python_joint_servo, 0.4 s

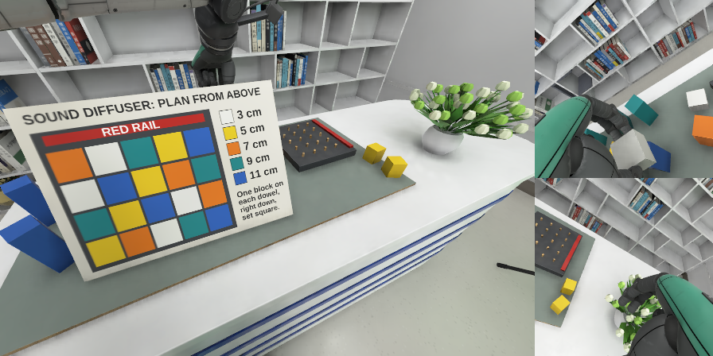R joints -7 128 50 52 121 -87 -16, 579 -466 403, -1 1 -100, 98 20 -1, 63, tips 15 8 125, 24 86 126, 6 85 125, -10 40 66, -21 39 59. L joints 137 15 -110 61 83 -81 73, 728 106 210, 0 0 -100, -88 -48 0, 35, tips 16 -22 124, 24 -71 125, 6 -71 125, -10 -43 56, -22 -42 51. Torso joints 94. Base. Head 0 22. Camera 245 1 385, 75 0 -67, 0 -100 0
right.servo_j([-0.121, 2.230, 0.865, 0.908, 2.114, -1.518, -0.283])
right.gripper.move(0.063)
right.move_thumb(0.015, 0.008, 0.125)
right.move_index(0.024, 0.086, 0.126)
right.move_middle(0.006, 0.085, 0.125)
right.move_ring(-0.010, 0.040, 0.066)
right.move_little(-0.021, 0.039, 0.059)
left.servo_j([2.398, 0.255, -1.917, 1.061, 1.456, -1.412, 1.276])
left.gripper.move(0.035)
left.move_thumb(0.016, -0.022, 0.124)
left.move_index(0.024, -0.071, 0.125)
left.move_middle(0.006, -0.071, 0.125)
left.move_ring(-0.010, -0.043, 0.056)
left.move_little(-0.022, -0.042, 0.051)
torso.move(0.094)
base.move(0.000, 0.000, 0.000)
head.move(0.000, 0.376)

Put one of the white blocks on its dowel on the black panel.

right.move_index(0.024, 0.085, 0.126)
right.move_ring(-0.010, 0.040, 0.065)
left.gripper.move(0.020)
left.move_thumb(0.017, -0.040, 0.120)
left.move_index(0.023, -0.062, 0.123)
left.move_middle(0.006, -0.062, 0.122)
left.move_little(-0.021, -0.042, 0.051)
base.move(0.023, -0.058, -0.030)
